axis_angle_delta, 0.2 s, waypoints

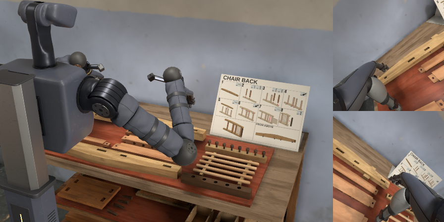R 498 -296 227, 0 0 -100, 100 0 0, 96, tips 15 -12 123, 21 106 124, 4 106 125, -13 107 122, -28 104 102. L 508 116 229, 0 0 -100, -100 0 0, 96, tips 15 12 123, 24 -105 124, 6 -106 125, -10 -40 67, -22 -39 62. Base. Camera -985 -917 1000, 82 38 -43, 41 -91 -1

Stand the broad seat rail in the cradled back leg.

right position: 0.0 0.0 0.0; thumb: 0.0 0.0 0.0
left position: -1.4 -3.9 -1.8; gripper: 7.3; thumb: 0.0 -1.7 0.1; index: 0.0 1.3 0.1; middle: 0.0 1.7 0.0; ring: 0.0 0.0 0.0; little: 0.1 0.0 -0.3
base: 0.0 0.0 -0.1
